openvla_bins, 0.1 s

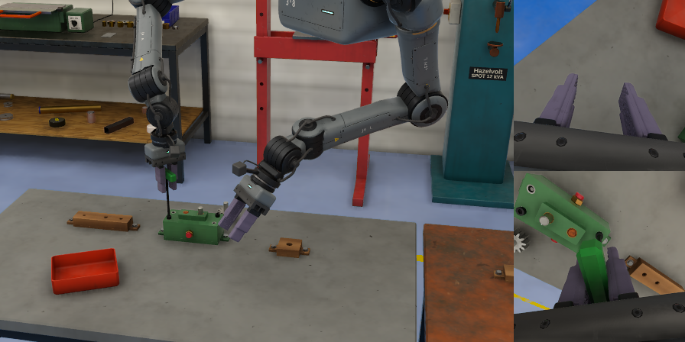R -238 39 1897, 0 91 41, -83 23 -51, 22. L -60 133 1633, -57 82 8, -42 -37 83, 52. Base. Camera 971, 0 -91 -41

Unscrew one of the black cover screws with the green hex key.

128 126 127 128 124 126 1 128 128 128 128 128 128 141 128 128 128
